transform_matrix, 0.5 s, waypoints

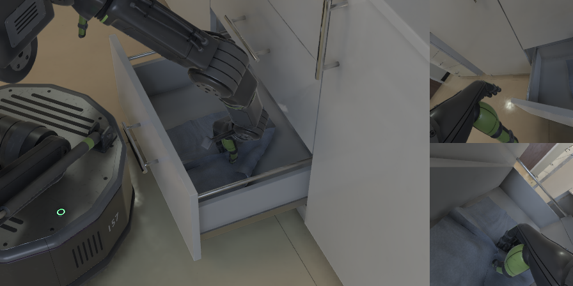R 315 -389 120, 4 -4 -100, 62 79 -1, 26, tips 15 24 125, 21 66 126, 4 66 126, -13 66 122, -27 73 109. L 358 -34 394, 0 0 -100, -100 0 0, 96, tips 15 12 123, 21 -106 124, 4 -106 125, -13 -107 122, -28 -104 102. Camera -762 -859 1420, 62 29 -73, 41 -91 -2
right matrix: -0.787 0.616 0.043 0.315 0.614 0.788 -0.045 -0.389 -0.061 -0.009 -0.998 0.120; gripper: 0.026; thumb: 0.015 0.024 0.125; index: 0.021 0.066 0.126; middle: 0.004 0.066 0.126; ring: -0.013 0.066 0.122; little: -0.027 0.073 0.109
left matrix: -0.001 -1.000 0.002 0.358 -1.000 0.001 0.002 -0.034 -0.002 -0.002 -1.000 0.394; gripper: 0.096; thumb: 0.015 0.012 0.123; index: 0.021 -0.106 0.124; middle: 0.004 -0.106 0.125; ring: -0.013 -0.107 0.122; little: -0.028 -0.104 0.102

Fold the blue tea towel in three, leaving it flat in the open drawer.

right matrix: -0.787 0.615 0.042 0.310 0.614 0.788 -0.046 -0.395 -0.062 -0.010 -0.998 0.118; gripper: 0.006; thumb: 0.015 0.034 0.125; index: 0.021 0.051 0.125; middle: 0.004 0.055 0.126; ring: -0.013 0.055 0.122; little: -0.027 0.064 0.109
left matrix: -0.001 -1.000 0.001 0.358 -1.000 0.001 0.001 -0.034 -0.001 -0.001 -1.000 0.394
